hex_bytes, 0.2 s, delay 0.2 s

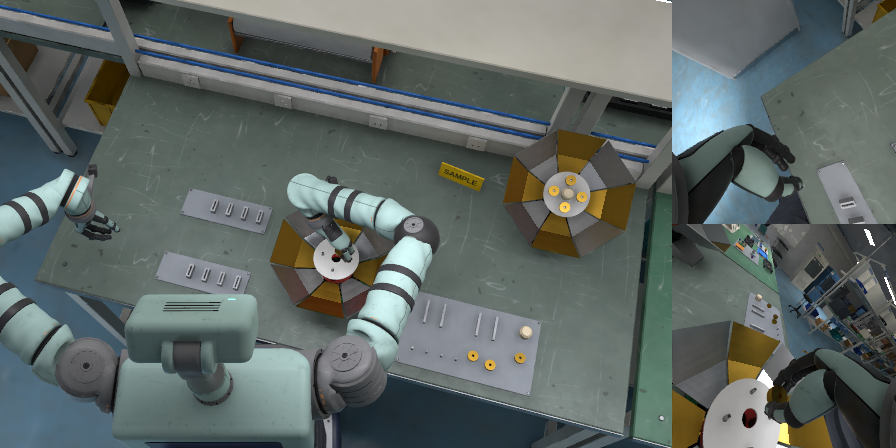R -12 1557 636, 3 100 1, 63 -1 -77, 18, tips 13 23 104, 20 54 105, 6 55 105. L -544 1502 662, 59 80 -1, 80 -59 15, 16, tips 13 -25 105, 20 -54 105, 6 -54 106. Base. Camera 1718, -1 91 41, 100 1 0

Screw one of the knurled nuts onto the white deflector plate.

7D472282E8188193F3F3B800800800800800800800800800800800800800800800CAC800800800800800800800800800800800800
